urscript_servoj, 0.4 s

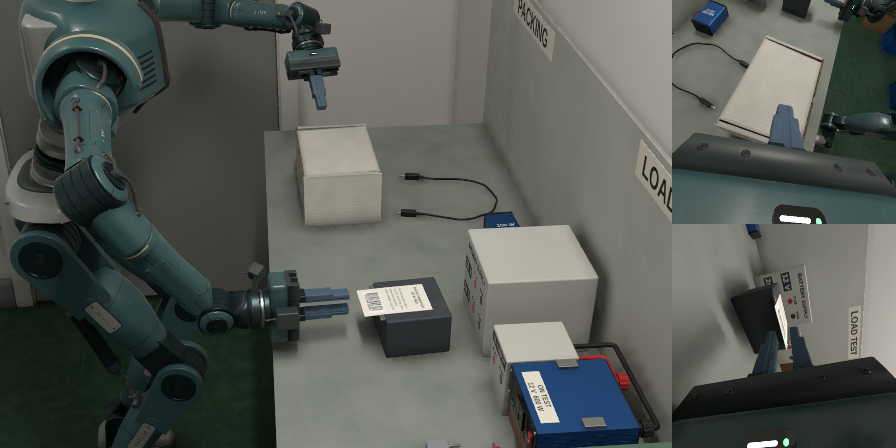R joints 58 84 -114 95 -86 -55 -100, 461 -480 81, 100 9 -3, 3 0 100, 19. L joints 59 54 -60 107 -76 57 -40, 470 112 183, 14 -75 -65, -98 -19 0, 0. Torso joints 357. Base. Camera 343 -1815 1013, 7 86 -50, 100 -8 0
servoj([1.0082, 1.4592, -1.9978, 1.6585, -1.5041, -0.9623, -1.7415]) # right
rq_move(212) # right
servoj([1.0273, 0.9485, -1.0501, 1.8605, -1.3327, 1.0022, -0.6911]) # left
rq_move(255) # left
set_torso([0.357])
set_base([0.000, 0.000, 0.0000])

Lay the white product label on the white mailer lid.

servoj([1.0091, 1.3671, -1.9697, 1.5573, -1.4782, -0.9543, -1.7250]) # right
rq_move(219) # right
servoj([1.0271, 0.9486, -1.0500, 1.8604, -1.3320, 1.0021, -0.6920]) # left
